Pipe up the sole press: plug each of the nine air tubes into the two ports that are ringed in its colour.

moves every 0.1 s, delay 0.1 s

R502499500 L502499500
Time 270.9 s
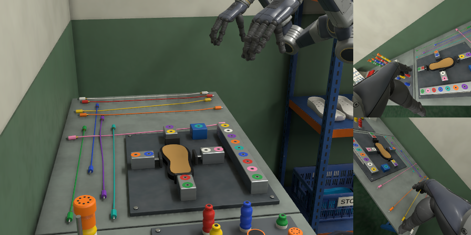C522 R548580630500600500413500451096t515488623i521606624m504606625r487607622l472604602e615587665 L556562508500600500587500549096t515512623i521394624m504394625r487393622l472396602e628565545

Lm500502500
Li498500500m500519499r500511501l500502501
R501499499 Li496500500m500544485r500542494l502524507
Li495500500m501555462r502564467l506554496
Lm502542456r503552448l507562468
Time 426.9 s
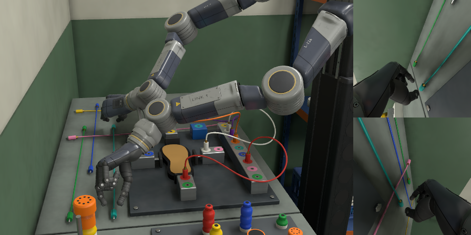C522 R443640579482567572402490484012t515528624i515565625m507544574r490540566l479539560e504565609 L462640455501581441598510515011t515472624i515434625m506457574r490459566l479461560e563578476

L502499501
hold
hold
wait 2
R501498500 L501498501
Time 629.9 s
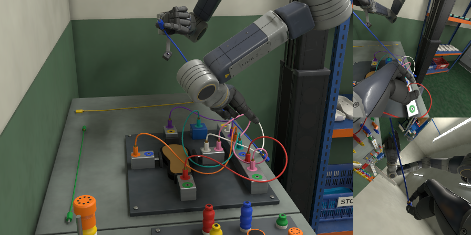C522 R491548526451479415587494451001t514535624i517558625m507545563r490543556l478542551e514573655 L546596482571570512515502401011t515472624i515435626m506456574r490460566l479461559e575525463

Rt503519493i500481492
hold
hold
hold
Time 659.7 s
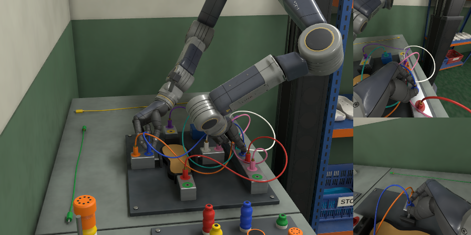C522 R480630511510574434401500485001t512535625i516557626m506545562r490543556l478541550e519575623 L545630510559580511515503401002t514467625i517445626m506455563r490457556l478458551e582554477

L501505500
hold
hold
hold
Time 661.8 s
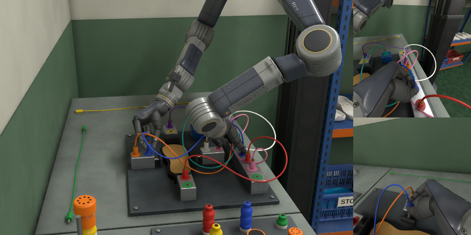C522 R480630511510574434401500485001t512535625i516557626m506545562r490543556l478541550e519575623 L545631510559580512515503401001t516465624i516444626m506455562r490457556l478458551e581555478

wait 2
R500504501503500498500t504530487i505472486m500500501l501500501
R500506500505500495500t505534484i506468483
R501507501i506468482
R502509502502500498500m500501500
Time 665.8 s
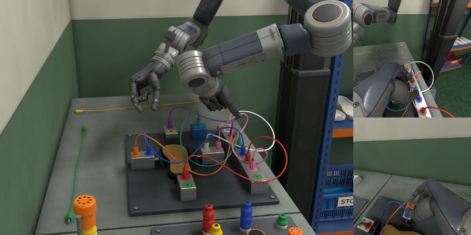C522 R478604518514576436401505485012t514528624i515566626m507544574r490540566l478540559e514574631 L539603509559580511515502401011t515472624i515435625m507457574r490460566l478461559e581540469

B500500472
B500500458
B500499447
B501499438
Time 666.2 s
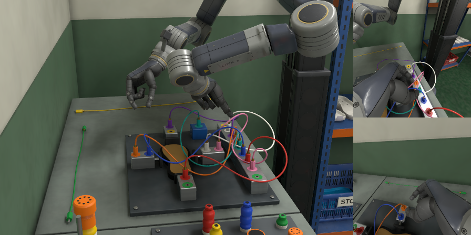C522 R472604528508576435400505495012t514528624i515566626m507544574r490540566l478540559e520574639 L531603513560580505506502400011t515472624i515435625m507457574r490460566l478461559e567541470

B501499432
B500499428
B500499428
B500500431
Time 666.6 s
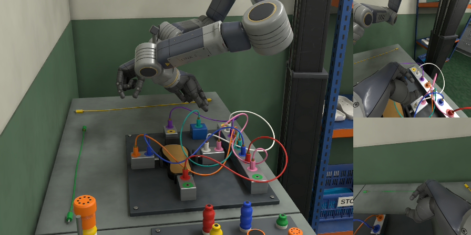C522 R462604549496576435401506513012t514528624i515566626m507544574r490540566l478540559e528574648 L518603524560580494487502401011t515472624i515435625m507457574r490460566l478461559e547541474

B500500438
B500499447
B501499458
B500500470
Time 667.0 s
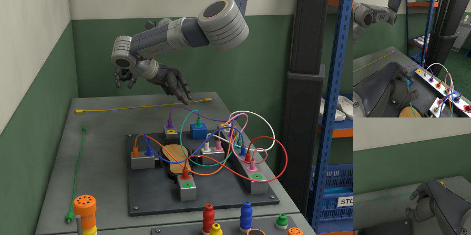C522 R456604572483576437405506531012t514528624i515566626m507544574r490540566l478540559e540574657 L506603537558580482468502405011t515472624i515435625m507457574r490460566l478461559e525541482

B500500485
hold
hold
hold
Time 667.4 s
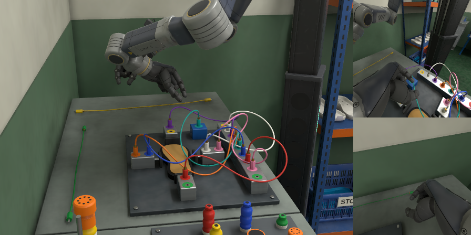C522 R455604579480576438407506537012t514528624i515566626m507544574r490540566l478540559e544574659 L503603541557580479463502407011t515472624i515435625m507457574r490460566l478461559e519541485

hold
hold
hold
R503499499500500499500
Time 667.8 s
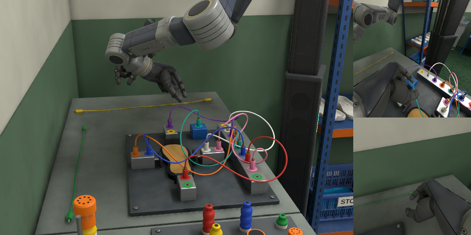C522 R455604579480576438407505537012t514528624i515566626m507544574r490540566l478540559e544574659 L503603541557580479463502407011t515472624i515435625m507457574r490460566l478461559e519541485

R506500496500500497500e493496501
R509501493500499494500e488492504
R513503492500499491500e483488505
R518505493502500488500e478484506
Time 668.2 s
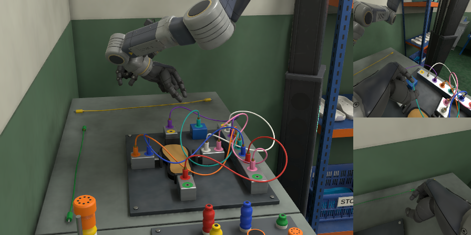C522 R457604577484577438407510536012t514528624i515566626m507544574r490540566l478540559e541572660 L503603541557580479463502407011t515472624i515435625m507457574r490460566l478461559e519541485

R523508496504500484500e474480507
R528511501507501482500e471475508
R532514510511502480500e470470508
R535516522515504478500e469465509
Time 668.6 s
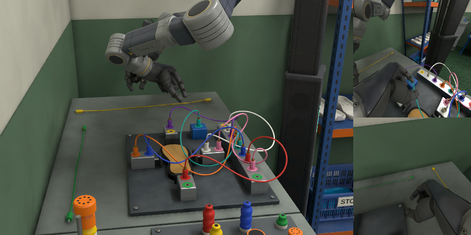C522 R467608576501582443412528538012t514528624i515566626m507544574r490540566l478540559e531564663 L503603541557580479463502407011t515472624i515435625m507457574r490460566l478461559e519541485

R537515536519506478500e470461509
R537512550523508478500e472458508
R536507562527511479500e474456506
R539501569530513479500e478457505
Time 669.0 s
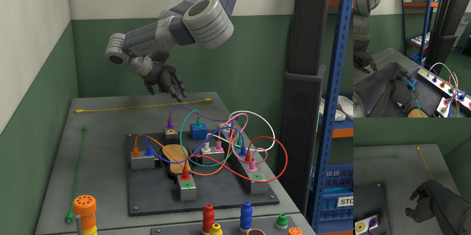C522 R483615591525591466427541556012t515528624i515566626m507544574r490540566l478540559e518548667 L503603541557580479463502407011t515472624i515435625m507457574r490460566l478461559e519540485

R548497570530514479500e484463503
R556493567530513479500e489470502
R557488564530512480500e492476501
R552482559529511483500e494480501
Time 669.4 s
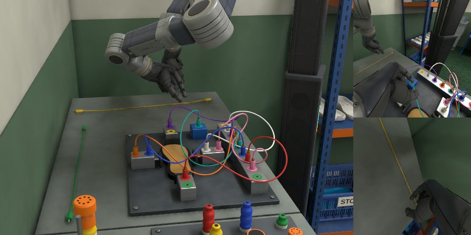C522 R503615623548588499453527584012t515528624i515566626m507544574r490540566l478540559e511532670 L503603541557580479463502407011t515472624i515435625m507457574r490460566l478461559e519540485

R543479551526510485500e496483501
R535478541522508488500e497487500
R526480531518506491500e497489499
R518485521513504493500e498493499
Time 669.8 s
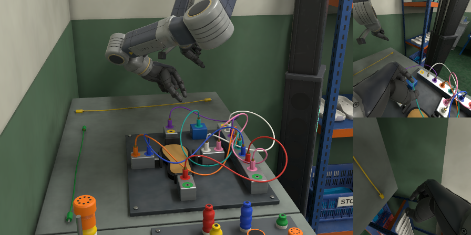C522 R522606646566572521470500595012t515528624i515566626m507544574r490540566l478540559e510524671 L503603541557580479463502407011t515472624i515435625m507457574r490460566l478461559e519540485

R510491511507502496500e499497498
hold
hold
hold
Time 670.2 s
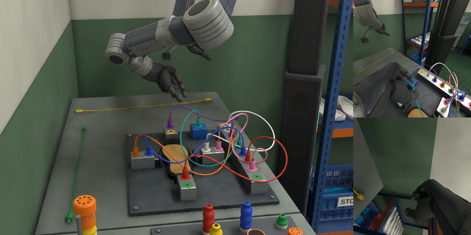C522 R527601652572564527473489596012t515528624i515566626m507544574r490540566l478540559e509522671 L503603541557580479463502407011t515472624i515435625m507457574r490460566l478461559e519540485

hold
R502500500500500500500e498496497 L498496503503497506500
Re497494495 L494493507505493513500
L490494510506492515500
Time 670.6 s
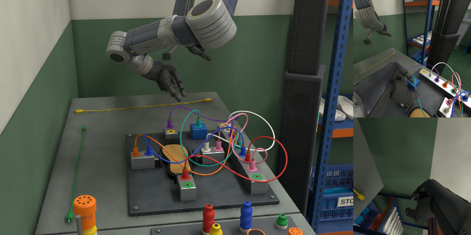C522 R527601652572564527473490596012t515528624i515566626m507544574r490540566l478540559e509522670 L502603542552584483466502406011t515472624i515435625m507457574r490460566l478461559e521540485

R501499501e498494496 L487496513506492515500
Re498494496 L483497517505492516500
L480498519505492516500
L478498521505492515500
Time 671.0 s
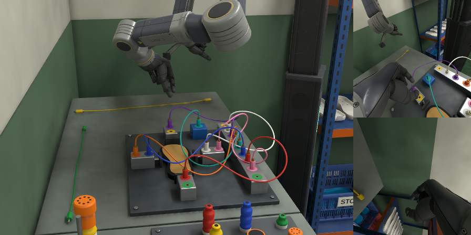C522 R527601652572564527473489596012t515528624i515566626m507544574r490540566l478540559e508519668 L493602549530595497479503402011t515472624i515435625m507457574r490460566l478461559e530543484

R501500500 L477498522504492516500
L476499523504492516500
R502500500 L474499525504492516500e500511506
L472500526503492516500e496511507
